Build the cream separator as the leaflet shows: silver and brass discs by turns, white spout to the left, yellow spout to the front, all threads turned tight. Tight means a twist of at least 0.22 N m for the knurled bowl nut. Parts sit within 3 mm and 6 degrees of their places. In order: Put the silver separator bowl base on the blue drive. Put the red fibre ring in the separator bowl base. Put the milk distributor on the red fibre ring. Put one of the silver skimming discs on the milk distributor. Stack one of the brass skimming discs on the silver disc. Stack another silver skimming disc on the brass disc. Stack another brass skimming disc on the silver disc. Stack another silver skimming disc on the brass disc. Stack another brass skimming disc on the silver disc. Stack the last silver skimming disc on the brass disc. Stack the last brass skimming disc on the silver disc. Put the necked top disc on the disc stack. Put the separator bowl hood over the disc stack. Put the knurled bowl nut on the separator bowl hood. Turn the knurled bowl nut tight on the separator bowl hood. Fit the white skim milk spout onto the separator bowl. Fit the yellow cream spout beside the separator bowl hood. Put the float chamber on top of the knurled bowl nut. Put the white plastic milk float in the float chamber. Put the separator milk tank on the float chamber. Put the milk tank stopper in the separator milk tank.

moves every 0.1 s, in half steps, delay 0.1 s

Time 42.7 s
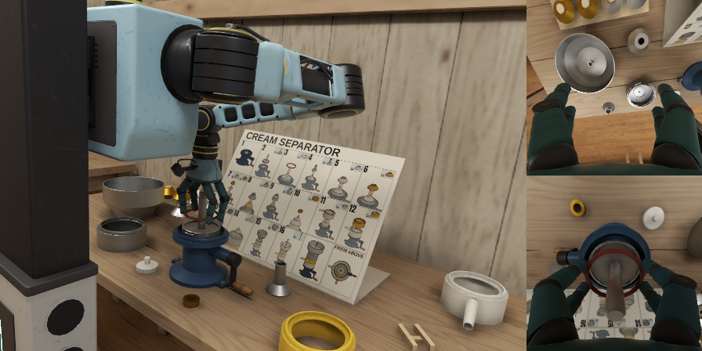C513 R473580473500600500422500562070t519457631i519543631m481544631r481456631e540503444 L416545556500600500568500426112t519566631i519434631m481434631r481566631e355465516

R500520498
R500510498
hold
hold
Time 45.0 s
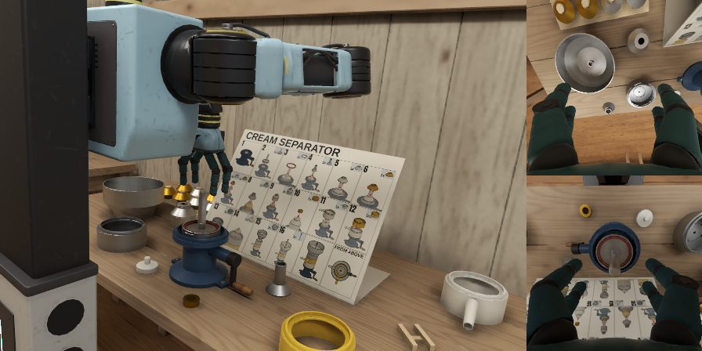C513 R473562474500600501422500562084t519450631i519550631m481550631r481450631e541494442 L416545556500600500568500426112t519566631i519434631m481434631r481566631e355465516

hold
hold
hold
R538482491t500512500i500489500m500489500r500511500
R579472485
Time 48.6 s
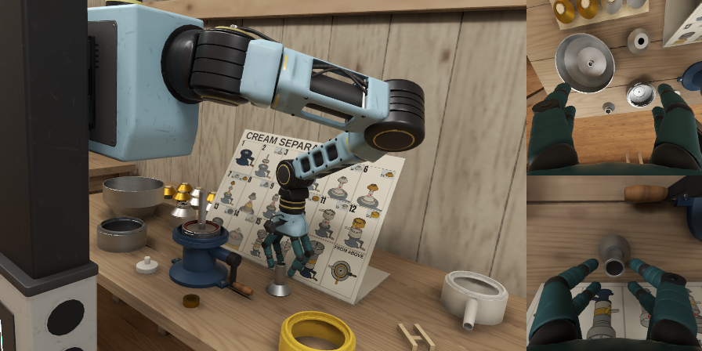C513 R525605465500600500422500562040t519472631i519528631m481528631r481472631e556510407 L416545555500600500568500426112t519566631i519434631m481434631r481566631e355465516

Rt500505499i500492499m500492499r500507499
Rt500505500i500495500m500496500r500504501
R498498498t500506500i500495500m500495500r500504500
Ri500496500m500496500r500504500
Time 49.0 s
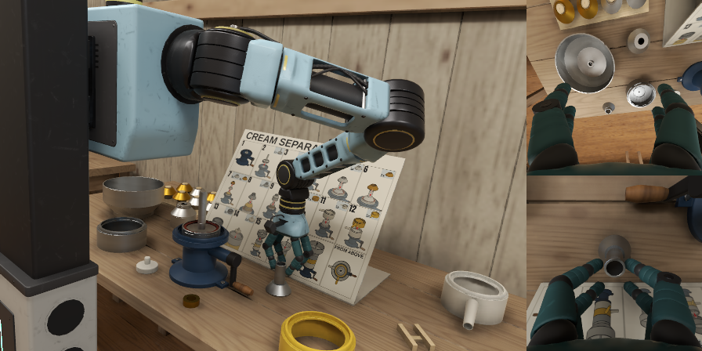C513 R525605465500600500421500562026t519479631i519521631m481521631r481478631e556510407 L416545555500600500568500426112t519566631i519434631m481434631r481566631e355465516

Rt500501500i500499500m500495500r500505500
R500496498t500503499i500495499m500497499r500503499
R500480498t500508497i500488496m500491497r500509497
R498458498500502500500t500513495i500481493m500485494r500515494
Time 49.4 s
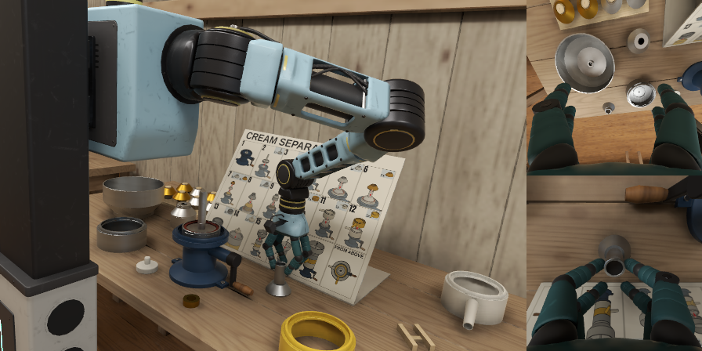C513 R525605465500600500421500562023t519481631i519520631m481517631r481483630e556510407 L416545556500600500568500426112t519566631i519434631m481434631r481566631e355465516

R488426500t500514494i500479491m500484493r500516493
R475400504t500514495i500479492r500512495
R454378511m500494497
R435366515r500506498e501450524
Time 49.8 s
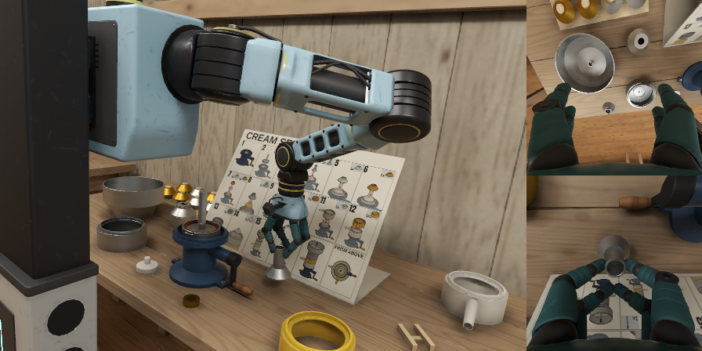C513 R523593466500600500422500562020t519483630i519519631m481506626r481494626e556506405 L416545555500600500568500426112t519566631i519434631m481434631r481566631e355465516

R416360520t500512496m500495498r500505498e498446544
R404362522e491446559
R396366523t500511496i500480492m500496498r500504498e485444575
R391372525i500481493m500496499r500503499
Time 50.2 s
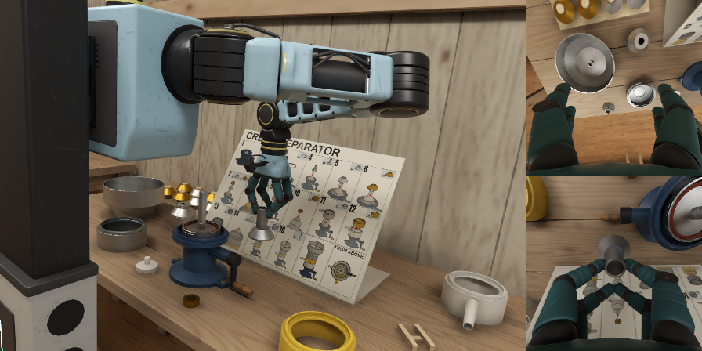C513 R510570469500600501422500562020t519483631i519519631m481506627r481494627e556498410 L416545555500600500568500426112t519566631i519434631m481434631r481566631e355465516

R385376526t500511497i500482493m500497499
R381384527
R375402528t500510497i500483494r500502499
R375428528i500484494m500498499r500501499e434460606
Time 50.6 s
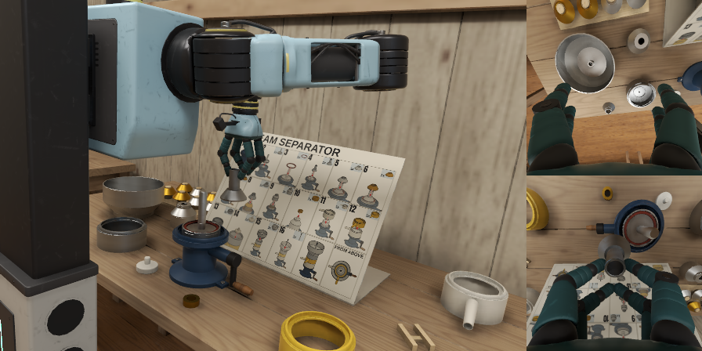C513 R492551474501600500422501562020t519483631i519519631m481506627r481493627e552489424 L416545556500600500568500426112t519566631i519434631m481434631r481566631e355464516

R402478520t500508497i500486495m500501500r500499500e444480583
R438520511i500487496
R469534504t500507498m500502501r500499501
R488526498
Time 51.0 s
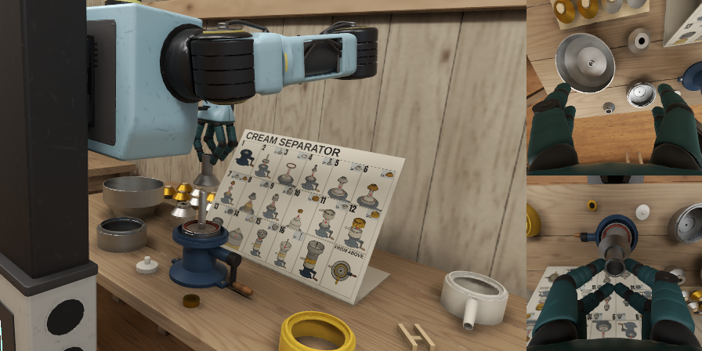C513 R477547478501600499422501562020t519483631i519519631m481507627r481492627e543485439 L416545556500600500568500426112t519566631i519434631m481434631r481566631e355465516

R496514497t500508497i500485495m500499500r500501500
Ri500486495r500501500
Rm500499500
Rt500508498i500487496m500501500r500499500
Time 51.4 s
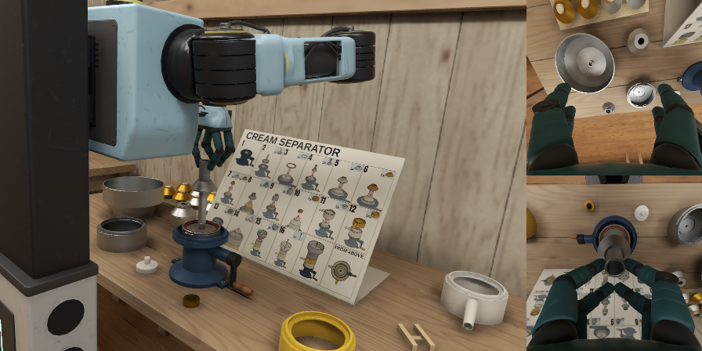C513 R476550478500600500422500562020t519483631i519519631m481507628r481492628e542487440 L416545555500600500568500426112t519566631i519434631m481434631r481566631e355465516

hold
hold
hold
R503512496t500507498i500488496
R503526496502500502500m500501501r500499501
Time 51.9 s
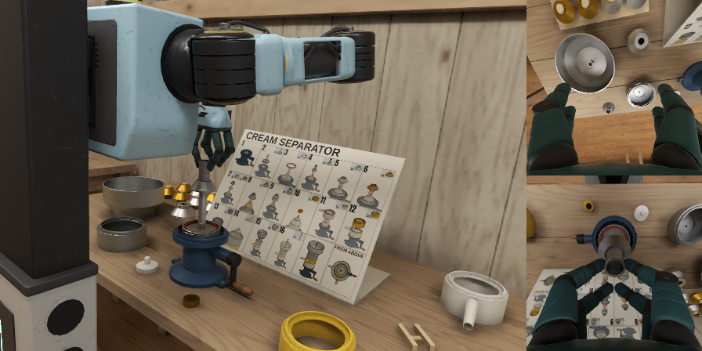C513 R476550478500600500422500562021t519483631i519520631m481508628r481491628e542487440 L416545556500600500568500426112t519566631i519434631m481434631r481566631e355465516

R501544496i500489496
R501554496t500506498
R501560496m500501500r500499500
R501562496i500490497m500501500r500499500
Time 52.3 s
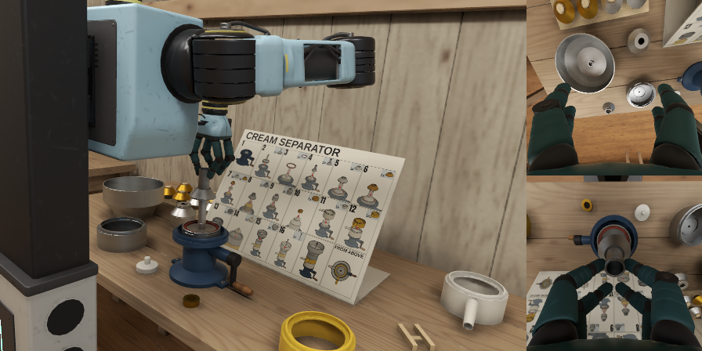C513 R476556478499600500422499562021t519482631i519520631m481509628r481490629e542490440 L416545556500600500568500426112t519566631i519434631m481434631r481566631e355465516

R501562496r500498500
R500562498i500489497r500499500
R500562498t500507498i500488496m500499500r500501500
R500558498t500508497i500487495m500498499r500502499e495522507
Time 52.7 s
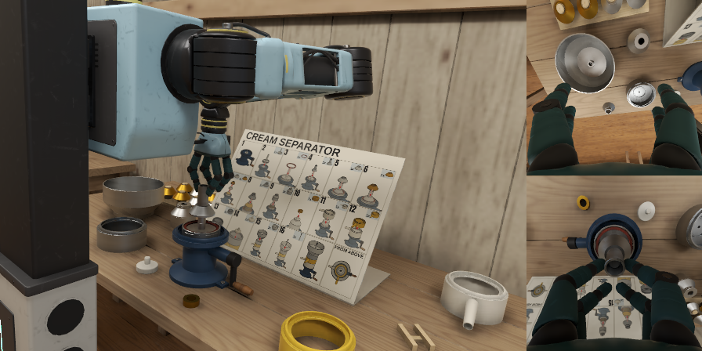C513 R476565478499600500422499562021t519482631i519520631m481510628r481489629e542495441 L416545556500600500568500426112t519566631i519434631m481434631r481566631e355465516

R501542496r500503499
R501526496r500502499
Ri500487496
Rt500509497i500485495m500498499r500502499
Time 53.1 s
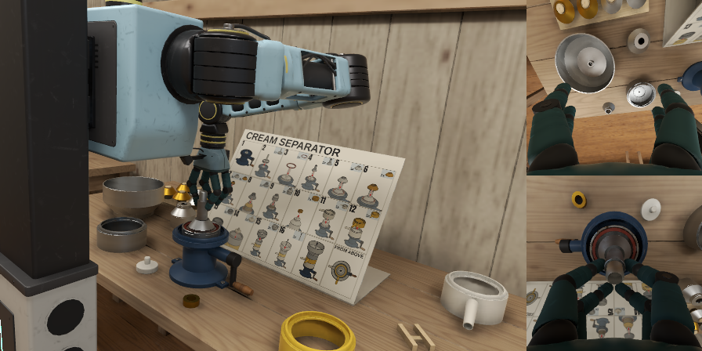C513 R476574478499600500422499562021t519482631i519519631m481508628r481491628e541498442 L416545556500600500568500426112t519566631i519434631m481434631r481566631e355465516

Rm500497499r500503499
R500500498t500510497i500484494m500497499
hold
Rt500509497
Ri500485495m500499500r500501500
L496498499500494500500
L489496504500486498500
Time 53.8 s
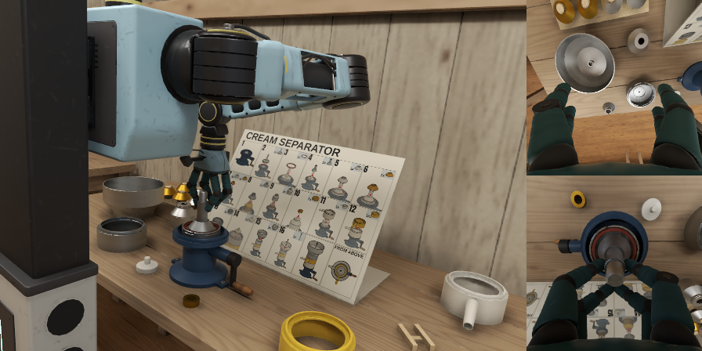C513 R476575478499600500422499562020t519482631i519519631m481507627r481492627e541498442 L416545556500600500568500426112t519566631i519434631m481434631r481566631e355465516

Rt500508498i500486496m500500499r500499500 L480494509501474496500e483512493
Ri500487496m500501500 L472494514501462494500e473520488
L463496517499450492500e466528485
L457498518497440492500e460536482
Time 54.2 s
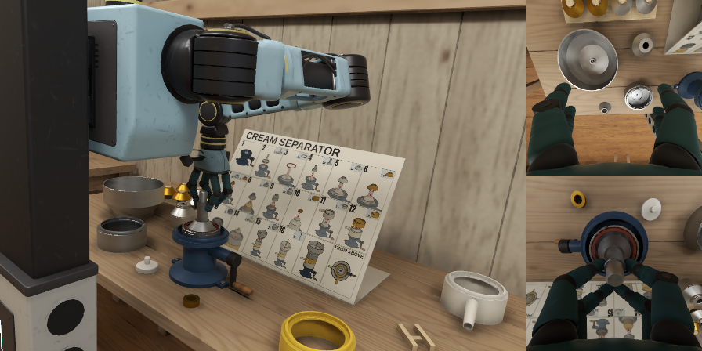C513 R476575478499600500422499562021t519482631i519519631m481507627r481492628e541498442 L413544558503600501578498438112t519566631i519434631m481434631r481566631e353466514

Rt500507498 L457502518496432489500e458544482
Ri500488496 L459508516492426489500e458554484
Rm500501501r500499501 L466516513488420486500e463562489
L477522509484418488500e468572495
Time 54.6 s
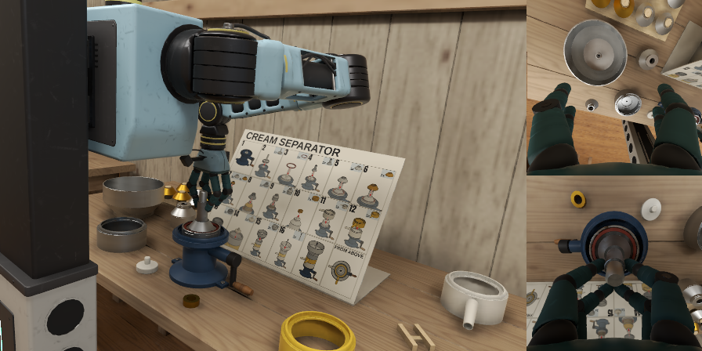C513 R476575478499600500422499562021t519482631i519519631m481508627r481492627e541498442 L406545561510600500596491472112t519566631i519434631m481434631r481566631e346473511

L489528504480418487500e477576503
L506532503477418489500e484582510
Ri500489496m500501500r500499500 L522534503475422492500e495582520
L536532501474426496500e508574529
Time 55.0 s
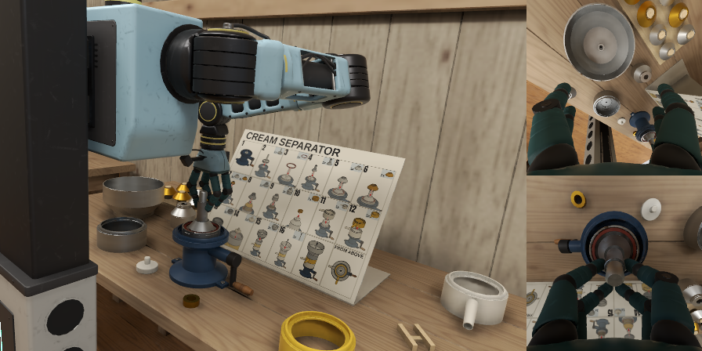C513 R476575478499600500422499562021t519482631i519519631m481509628r481490628e541498442 L404549562518598496598483514112t519566631i519434631m481434631r481566631e341484510

Rt500506498 L546526503476430501500e523562540
L554518504477434505500e530548543
Rt500507498i500488496m500499500r500501500 L556510506480438509500e538536546
Rt500508497i500487495m500498499r500502499 L555502510486442514500e542526546
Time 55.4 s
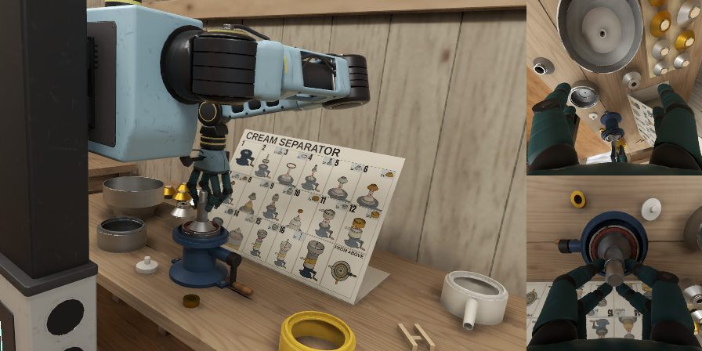C513 R476575478499600500422499562021t519482631i519519631m481509628r481490628e541499442 L412554563522597489581489558112t519566631i519434631m481434631r481566631e343495516

Rt500509497i500486495m500497499r500503499 L549492513491444519500
L542484516495446521500
L534478519501450522500
L523472522505452521500
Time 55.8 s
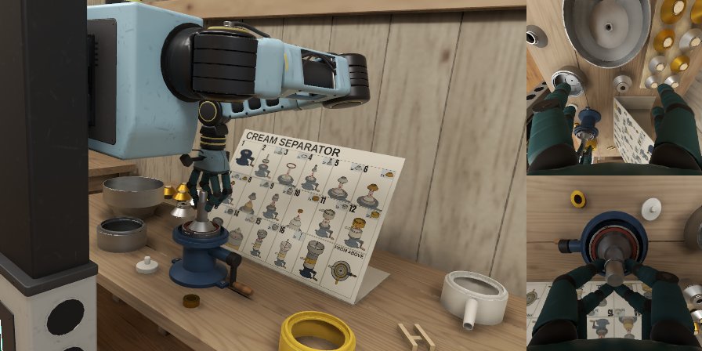C513 R476575478499600500422499562020t519482631i519519631m481507628r481492628e541498442 L418553565516598489562499578112t519566631i519434631m481434631r481566631e350499523

L515470524507456521500
L509468523509460520500
L503470521510466518500
Rt500508498i500487496m500501500r500499500 L499472518510472514500
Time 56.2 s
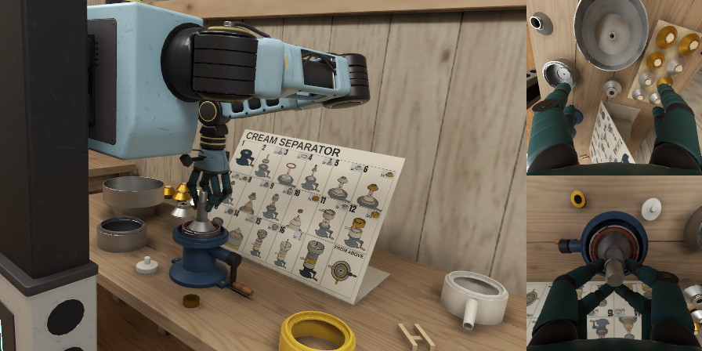C513 R476575478499600500422499562020t519482631i519519631m481507627r481492628e541498443 L421548570506600495538503593112t519566631i519434631m481434631r481566631e356501527

L498478514509478509500
L497484508507486507500
hold
hold
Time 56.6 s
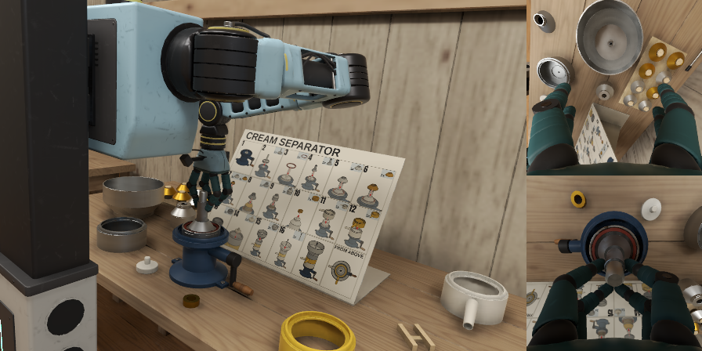C513 R476575478499600500422499562021t519482631i519519631m481508627r481491628e541498443 L421545573500600500527500596112t519566631i519434631m481434631r481566631e359502529

Rt500507498i500488496 L500498498
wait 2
Rt500504499i500494498
Rt500501500i500499500
Rt500498500i500502500m500502500r500498500
Rt500496500i500504500m500505500r500495500
Rt500491500i500508500m500512502r500489502
Ri500508500m500513503r500487503
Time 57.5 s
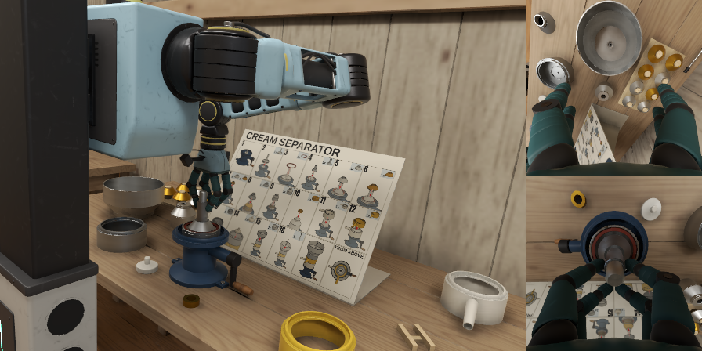C513 R476575478499600500422499562025t519480632i519522631m481509628r481490628e541498442 L421545573500600500526500597112t519566631i519434631m481434631r481566631e359502529

Rt500496500i500503500m500512503r500489503
Rm500508502r500492502
Rm500505501r500495501
hold
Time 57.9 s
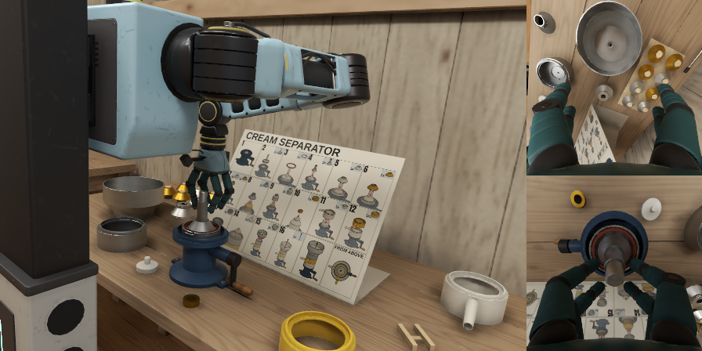C513 R476575478499600500422499562038t519473632i519528631m481522630r481478630e541498443 L421545573500600500526500597112t519566631i519434631m481434631r481566631e359502529

R500488498m500502500
R500468498
R501440496
R503414496
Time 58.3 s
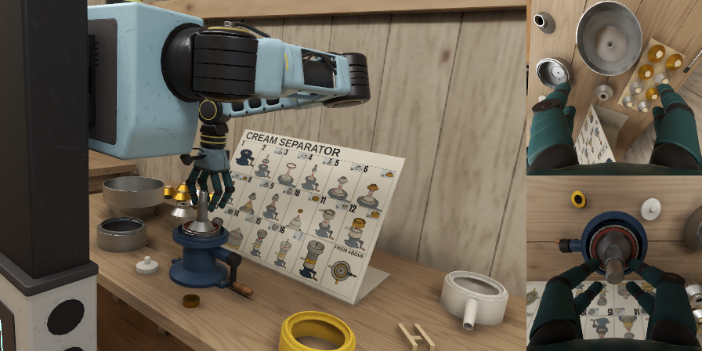C513 R476573478499600500422499562037t519474632i519527631m481525631r481475631e541497442 L421545573500600500526500597112t519566631i519434631m481434631r481566631e359502529

R528410488
R572422474
R615446462
R644470452e569484356 L503496496500500500500
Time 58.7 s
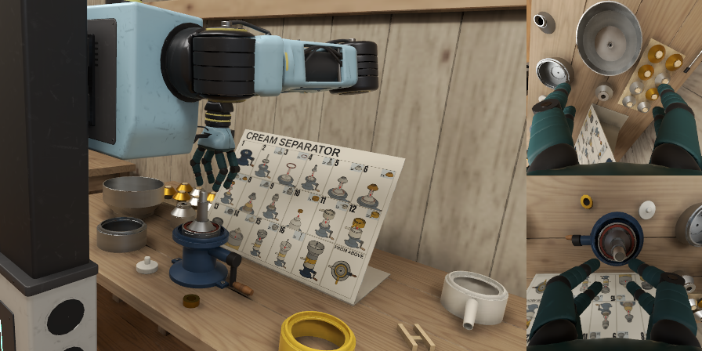C513 R480560477499600501422499562037t519474632i519527631m481526631r481475631e545491437 L420545573500600500526500597112t519566631i519434631m481434631r481566631e359502529

R657486446e557492345
R662498445
R662504445
R662508445
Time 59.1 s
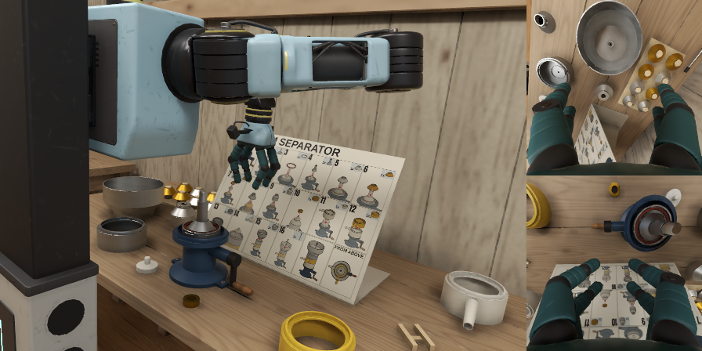C513 R504556469498600501422498562037t519474632i519527631m481526631r481475631e555490412 L421545573500600500526500597112t519566631i519434631m481434631r481566631e359502529

R664512445
R664514445
R664516445
R664516443e482510417
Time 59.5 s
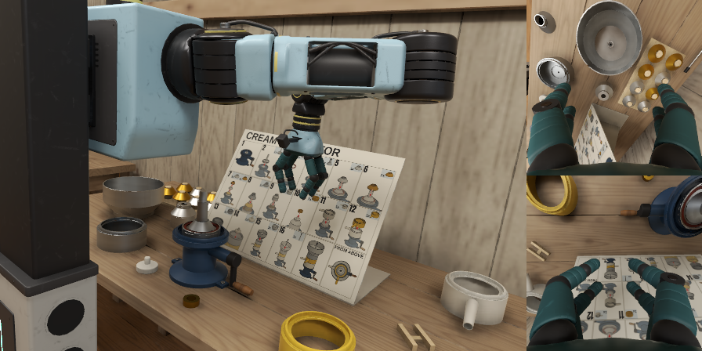C513 R530558461498600501422498562037t519474632i519527631m481526631r481475631e557493389 L421545573500600500526500597112t519566631i519434631m481434631r481566631e359502529

R664516443
R664514443 L498500498
R659514446
R649514449
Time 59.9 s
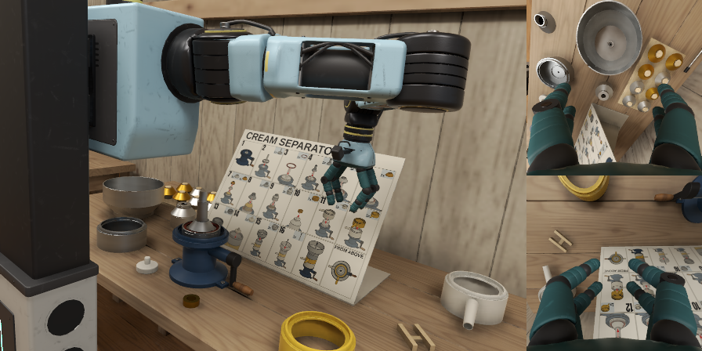C513 R557560453498600501422498562037t519474632i519527631m481526631r481475631e554495377 L421545573500600500526500597112t519566631i519434631m481434631r481566631e359502529

R628512456499500496500
R598510464
R566506475
hold
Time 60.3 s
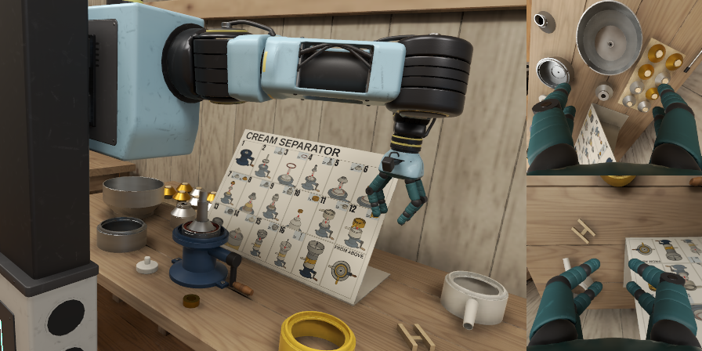C513 R578562446498600501422498562037t519474632i519527631m481526631r481475631e553496374 L421545573500600500526500597112t519566631i519434631m481434631r481566631e359502529

hold
hold
hold
hold
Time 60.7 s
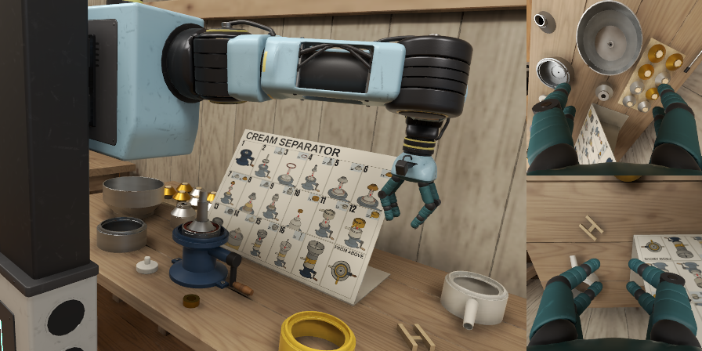C513 R583563445499600500422499562037t519474632i519527631m481526631r481475631e553496375 L421545573500600500526500597112t519566631i519434631m481434631r481566631e359502529

B500501499
B501507492
B503519478
B505533462
B507545449
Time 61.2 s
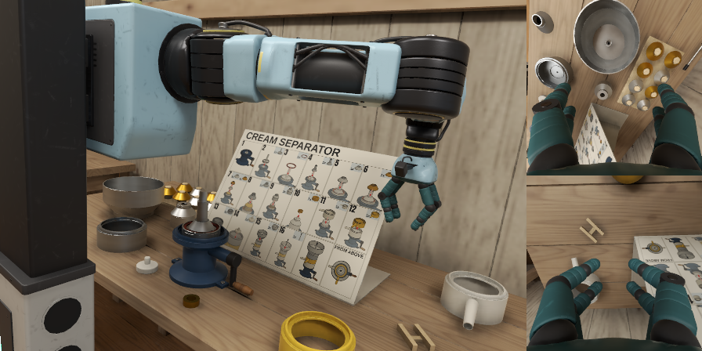C513 R582563442499600501424499565037t519474632i519527631m481526631r481475631e549496374 L424544575499600500529500596112t519566631i519434631m481434631r481566631e360502534

R493494505 B508553440
B509556435
B510556434
B509553438
